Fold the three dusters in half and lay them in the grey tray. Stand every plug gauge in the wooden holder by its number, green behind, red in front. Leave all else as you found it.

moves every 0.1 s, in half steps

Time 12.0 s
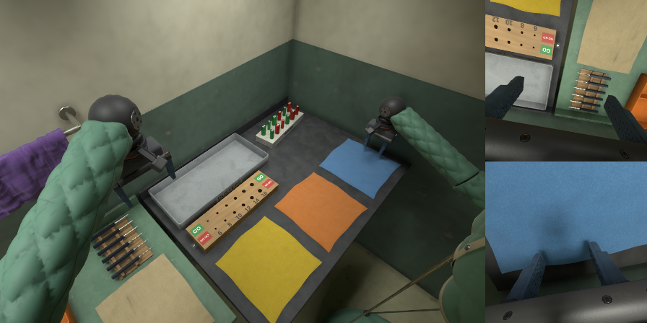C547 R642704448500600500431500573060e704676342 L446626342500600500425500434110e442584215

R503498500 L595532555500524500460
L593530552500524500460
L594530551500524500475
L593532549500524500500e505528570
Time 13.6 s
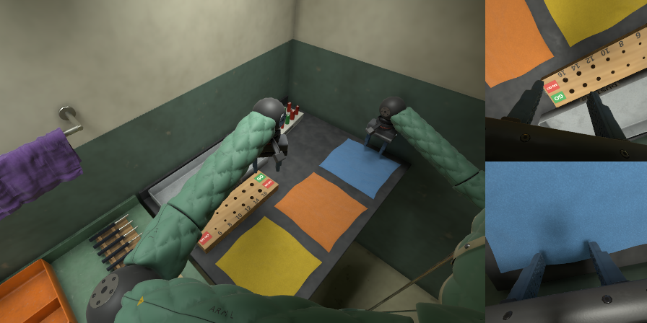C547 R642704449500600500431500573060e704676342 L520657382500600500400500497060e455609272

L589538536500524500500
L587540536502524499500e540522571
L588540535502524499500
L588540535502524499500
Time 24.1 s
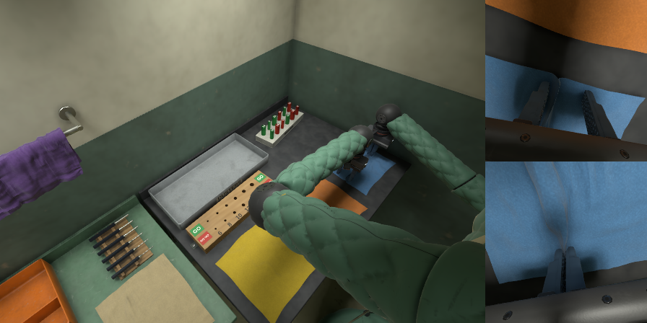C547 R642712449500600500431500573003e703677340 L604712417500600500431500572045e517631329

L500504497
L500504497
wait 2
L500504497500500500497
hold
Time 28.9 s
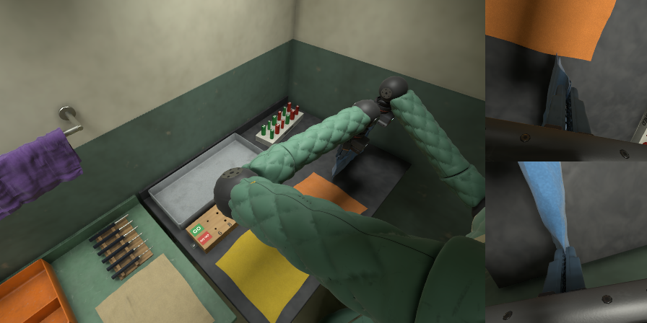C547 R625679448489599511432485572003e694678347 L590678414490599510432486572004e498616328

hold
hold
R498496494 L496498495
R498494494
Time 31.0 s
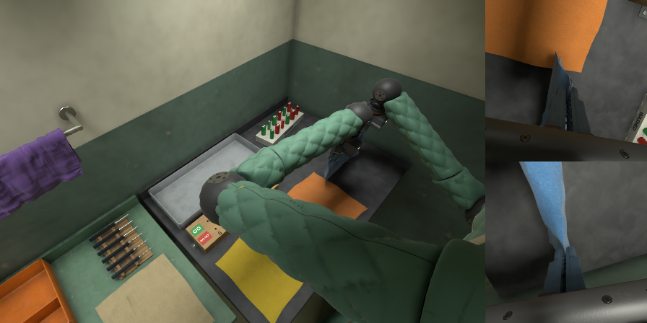C547 R615677443489599512432484572003e688680346 L580677410489599511432484571004e489613322

R420486466503500503500 L420488466e444484453
R423488469 L423490469503500503500e447484454
R426492472501500502500 L426490472e448484452
R423492472503500503500 L423490472501500502500
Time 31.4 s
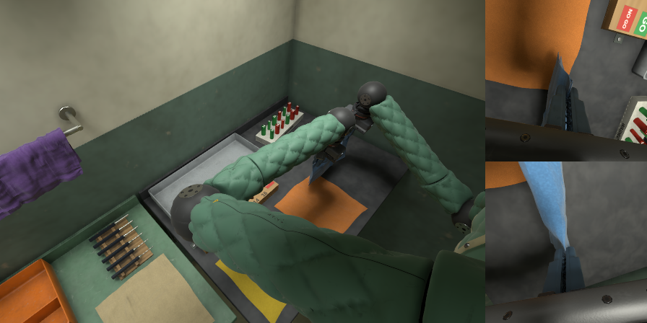C547 R599675437488598513432482571003e678682346 L563676403488598513432482571004e477610312

R421492473 L421492473501500502500
R418490473503500503500e444502511 L418492473503500503500
R421492476 L420494474
R421494476503500503500 L421494476503500503500
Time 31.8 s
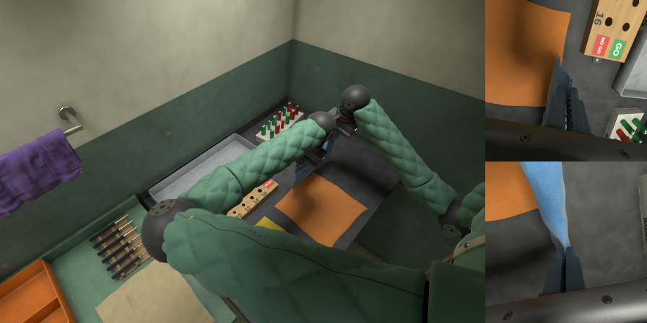C547 R582674432486598515433480571003e668683346 L547674398486598514432480571004e467606301

R422494477 L422496480
R421494479 L419494480
R418496481501500502500 L419496480501500502500e463476450
R416498480 L418498478
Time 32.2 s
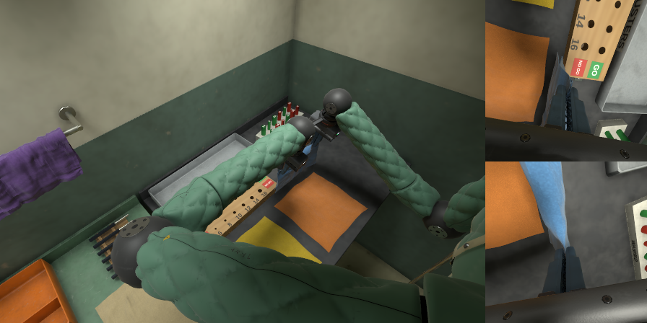C547 R566674428485598515433479571003e656683347 L530674395485598515433479571004e460602290

R411498476e431494515 L411498479500500500500
R411498479500500500500e431490518 L409500478
R408500482 L408500482
R408500485 L409500483500500500500
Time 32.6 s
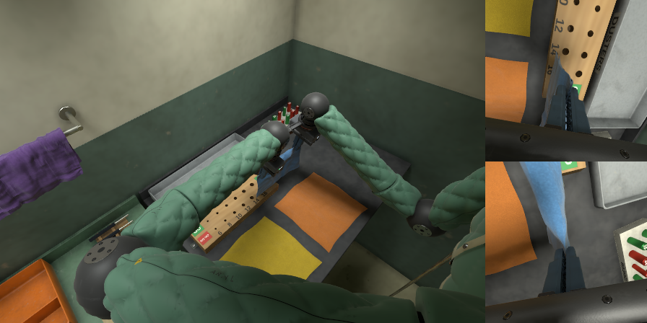C547 R547675424485598515433479571003e643682348 L512675391486598515433479571004e453598278

R414500489500498500500 L413500491
R420500495 L418500497
R429502506497500500500 L429502506499500498500
R440504513e443480526 L440504513
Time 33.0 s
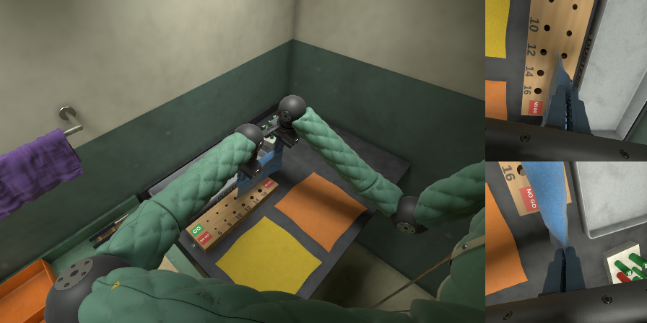C547 R530675423486598514432480571003e629679350 L494676390487598515432480571004e449596270

R447504522499500498500e449478533 L447504522
R453508528499500498500e452478533 L453506528497500500500
R455512534496500498500e449476533 L455512534496500498500
R458516534496500498500e454476532 L458516534497500497500
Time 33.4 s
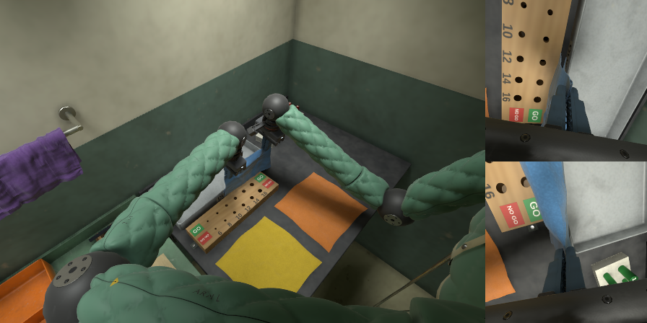C547 R519678429488598513432482571003e620675355 L483678395488598513432482571004e449595272

R461518534497500497500 L462520533497500497500
R466520532497500497500 L466520532497500497500
R471520530497500497500 L472522529497500497500
R477524528496500498500 L474522528496500498500e518508540
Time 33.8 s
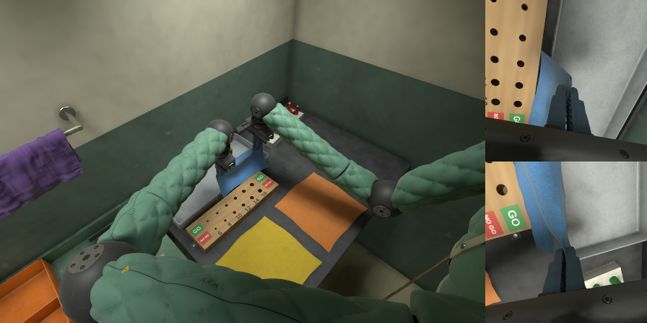C547 R511683436490599510432486572003e613671360 L475683402491599511432486572004e451596277

R478526527496500498500 L478524527495500497500
R480528525497500497500 L480524525
R478526524496500495500 L480528523497500497500
R479526521 L480528523496500495500
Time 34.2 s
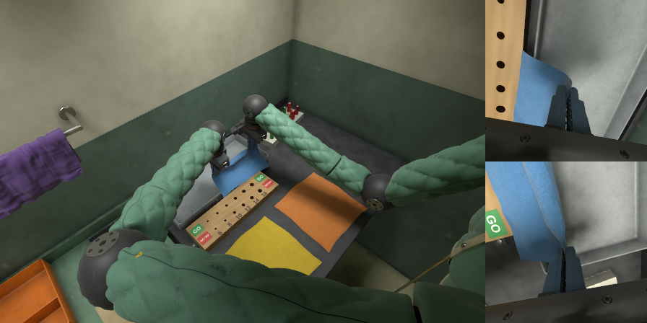C547 R506688441493599508431489572003e608668364 L471688407493599508431489572004e454598283

R479528521496500498500 L478530524496500495500
R481530521497500497500 L480530523496500498500
R481532524497500497500 L481530524496500498500
R480532525497500497500 L480532523
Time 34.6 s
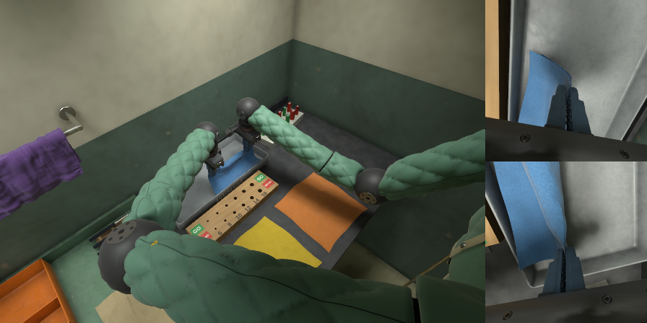C547 R501696446495600505431493572003e604664368 L465696412496600504431494572004e459601289

R481530524496500498500 L483530523497500497500
R480528523496500498500 L481528521497500497500
R483524520497500497500 L481522521497500497500
R481522521 L480522520
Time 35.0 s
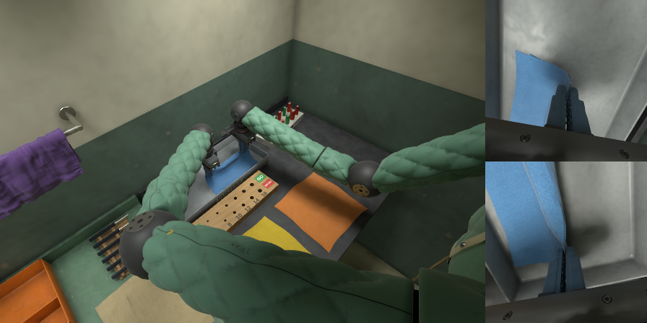C547 R496702451498600502431497572003e598659372 L461702417499600502431498572004e463605295

R483518520499500498500 L483518520499500498500
R483516520 L484518519e537512555
R483512520499500498500 L484516519497500500500
R486512517499500498500 L483512517
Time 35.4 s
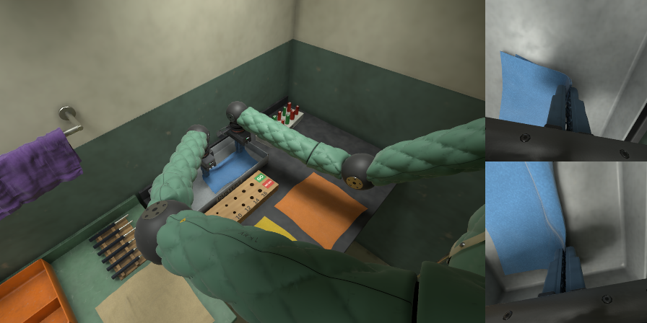C547 R492707455499600501431499573003e594655376 L457707421500600500431499572004e468606302

R491506511 L491504511
L497498503500500500500
hold
R503494497500500500500
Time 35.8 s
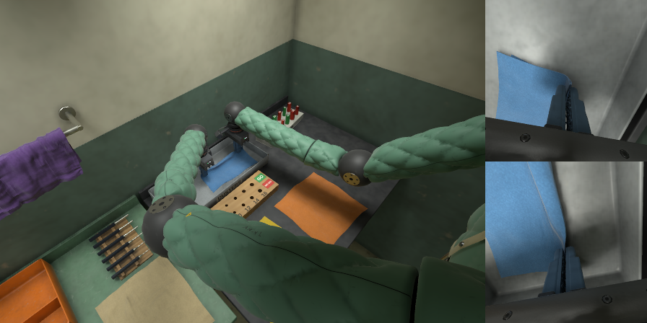C547 R491708456500600500431499573003e592653377 L455708423500600500431500572004e470606304

hold
L503498500
R503498503
hold
